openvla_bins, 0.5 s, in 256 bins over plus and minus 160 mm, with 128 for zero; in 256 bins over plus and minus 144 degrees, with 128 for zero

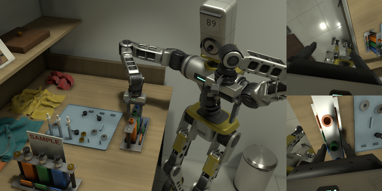R -46 95 1374, -4 83 55, -98 -14 14, 52. L 257 54 903, -4 83 55, -67 -43 61, 110. Base. Camera 977, 4 -83 -55

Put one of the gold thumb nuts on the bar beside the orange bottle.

127 114 118 128 128 128 120 128 128 128 128 128 128 255 128 128 128
